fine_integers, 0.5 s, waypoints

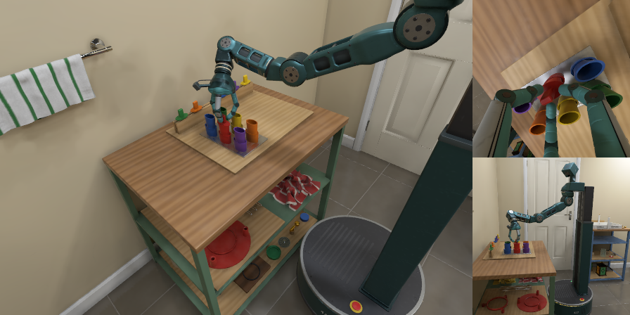R 577 228 129, -7 18 -98, 48 -86 -19, 30, tips 0 -24 153, 20 12 153, -20 12 152. Base. Camera -109 806 679, 56 -52 -65, -71 -70 -6
57684,22752,12908,-28561,-7372,402,3032,0,-2373,15257,2021,1167,15258,-2020,1166,15207,0,0,0

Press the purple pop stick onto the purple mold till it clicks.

60342,19224,16635,-29225,-3416,-372,3084,0,-2387,15259,1886,1127,15174,-2033,1179,15196,23,0,0
